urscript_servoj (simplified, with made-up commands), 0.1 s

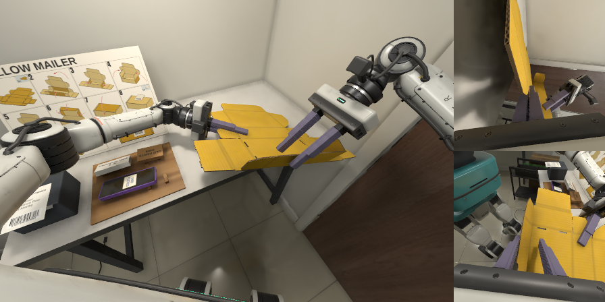R joints 68 37 -53 85 -67 100 -64, 433 -96 892, -36 58 -73, 89 45 -7, 46. L joints 69 31 -89 56 -12 66 -1, 555 19 833, -7 -99 -16, 23 -17 96, 2. Torso joints 243. Base. Head 9 49. Camera 147 12 1210, 65 10 -75, 15 -99 0
right: servoj([1.1865, 0.6378, -0.9306, 1.4915, -1.1704, 1.7372, -1.1196])
right: rq_move(163)
left: servoj([1.2058, 0.5343, -1.5473, 0.9721, -0.2107, 1.1501, -0.0248])
left: rq_move(250)
set_torso([0.243])
set_base([0.000, 0.000, 0.0000])
set_head([0.1493, 0.8503])

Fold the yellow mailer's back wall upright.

right: servoj([1.2357, 0.6447, -0.9133, 1.4291, -1.1466, 1.7943, -1.1345])
left: servoj([1.2177, 0.5100, -1.5385, 0.9102, -0.2641, 1.1895, -0.1354])
left: rq_move(255)
set_base([0.000, 0.000, 0.0002])
set_head([0.1473, 0.8490])
